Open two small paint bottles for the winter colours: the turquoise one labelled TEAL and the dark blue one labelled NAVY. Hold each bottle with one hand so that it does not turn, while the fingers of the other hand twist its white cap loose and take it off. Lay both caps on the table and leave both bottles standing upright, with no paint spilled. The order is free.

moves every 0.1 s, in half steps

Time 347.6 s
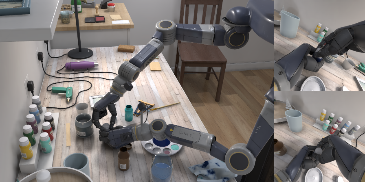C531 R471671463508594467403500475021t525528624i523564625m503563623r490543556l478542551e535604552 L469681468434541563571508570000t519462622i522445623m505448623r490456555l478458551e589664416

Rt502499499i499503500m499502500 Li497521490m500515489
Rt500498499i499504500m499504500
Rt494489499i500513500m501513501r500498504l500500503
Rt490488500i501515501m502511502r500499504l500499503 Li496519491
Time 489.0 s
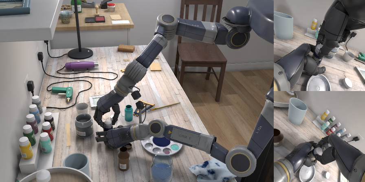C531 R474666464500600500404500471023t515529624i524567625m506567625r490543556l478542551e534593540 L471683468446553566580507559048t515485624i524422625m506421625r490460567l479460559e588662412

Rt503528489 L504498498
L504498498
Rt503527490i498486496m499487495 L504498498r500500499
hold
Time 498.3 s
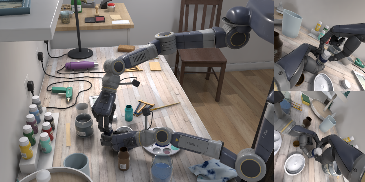C531 R474670464500600500467500406023t515527624i524566625m506565624r490543556l478542551e535614542 L474681463442541571578503562029t515475624i523431625m506431625r489457556l478458551e596666411

R504498500500486500500t502525492i498486496m500490496 Lt503470489
Rt502528490i498485495m499488495
Rt502525492i498486496m499489496
Rt501516496i498491498m500493498 Lt504469489
Rt500504499i499498499m501498499
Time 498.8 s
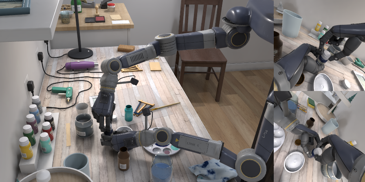C531 R474670464500600500478500403024t515527624i524566626m506565625r489543556l478542551e535614540 L474681463442541571578503562029t515475624i523431625m506431625r489457556l478458551e596666411

Rt500499500i500501500m501501500
Rt500498500i500502500m500502500
Rt500497500i500503500m500503500
Rt500497500i500504500m500504500
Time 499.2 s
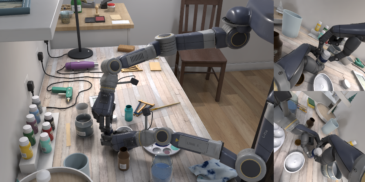C531 R474670464500600500478500403029t515524624i524568626m506568625r489543556l478542551e535614540 L474681463442541571578503562029t515475624i523431625m506431625r489457556l478458551e596666411

Rt500497500
Ri500503500r500500503l500499501
R502498500500508502500m500502500r500500504l501498505
R502498502500534502500r501496505l501499504
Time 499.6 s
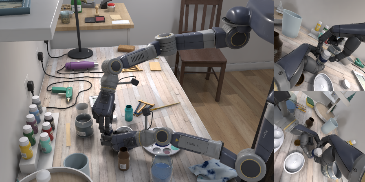C531 R474670463500600500475500403035t515522624i524572626m506571625r490543558l478540553e535614541 L474681463442541571578503562029t515475624i523431625m506431625r489457556l478458551e596665411

R504500502500558500500r500498505l501498504e500480538
R504498500498568500500r500500503l501498503
R504498500498568500500r500501503l501499503
R502498500500568500500r500500502
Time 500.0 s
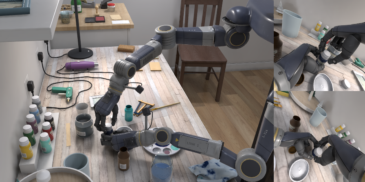C531 R474670464500600500434500425036t515521624i524572626m506572625r490541563l479538557e535608548 L474681463442541571578503562029t515475624i523431625m506431625r489457556l478458551e596665411

R502498498500568500500r500499503e496484481
R504498498500576500500r500499501l500500501e499520472
R502498498500588500500r500500501
R500500500500598500500
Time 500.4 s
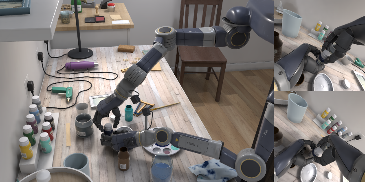C531 R474670464500600500402500481036t515521624i524572626m506572625r490540566l479538559e534608542 L474681463442541571578503562029t515475624i523431625m506431625r489457556l478458551e596665411

R500498500500604500500
R504498500500604500500
R504498500500594500500
R504500500500586500500
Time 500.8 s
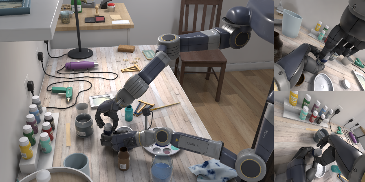C531 R473670463499600499414500552036t515521624i524572626m506572625r490541566l479538559e536609521 L474681463442541571578503562029t515475624i523431625m506431625r489457556l478458551e596665411

R506500503502560498500
hold
hold
R504498504
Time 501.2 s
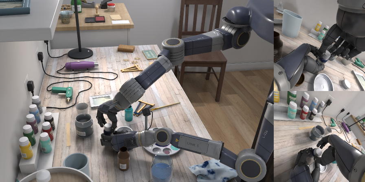C531 R474670464500600500425500567036t515521624i524572626m506572625r490541566l479539559e539609510 L474681463442541571578503562029t515475624i523431625m506431625r489457556l478458551e596665411

Rt500504501i500494500m500496501
hold
Rt500505500i500494500m500495500
Ri499498499m500498499
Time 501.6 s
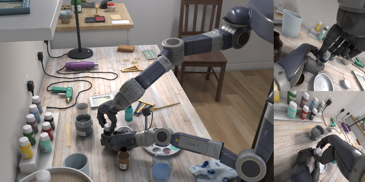C531 R474670464500600500425500566027t515525625i524567626m506568625r490541566l479538559e539609510 L474681463442541571578503562029t515475624i523431625m506431625r489457556l478458551e596665411

Rt501518495i499491498m500492497r500500499l500501499
Rt503531489i498485495m499486494r500500497l501501498
R502498502500492500500t504539483i497480493m499482492l501500497
R502498502500460500500t504536484r500500497l501500497e481492552
